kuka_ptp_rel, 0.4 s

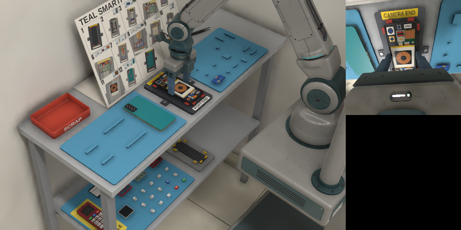R joints -10 28 8 116 -6 37 18, 486 126 36, -1 0 -100, 7 -100 0, 68. Torso joints 493. Base. Camera -347 1124 1134, 47 -55 -69, -74 -67 4

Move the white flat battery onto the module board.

PTP_REL {A1 0.15, A2 -0.14, A3 0.04, A4 -0.08, A5 0.04, A6 0.22, A7 -0.15}
GRIP(52.9)
